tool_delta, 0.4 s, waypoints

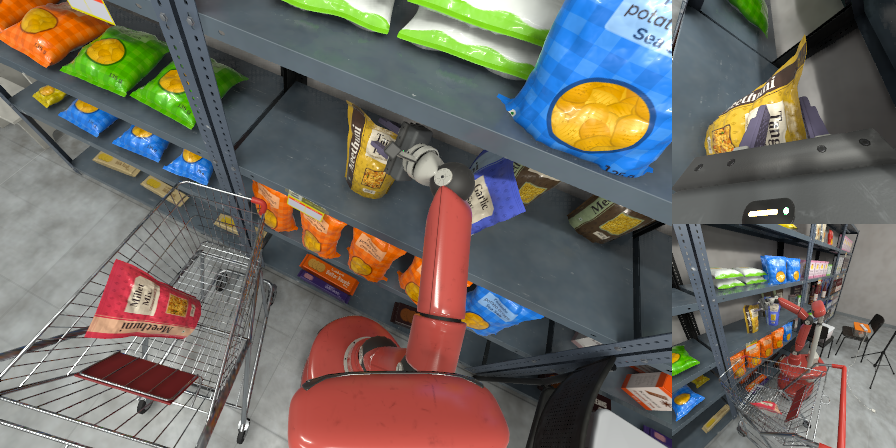R 155 520 521, -45 33 83, 18 -87 45, 43. Camera 1594, 9 87 48, 99 -10 0

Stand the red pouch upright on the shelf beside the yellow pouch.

R512474402500500500509
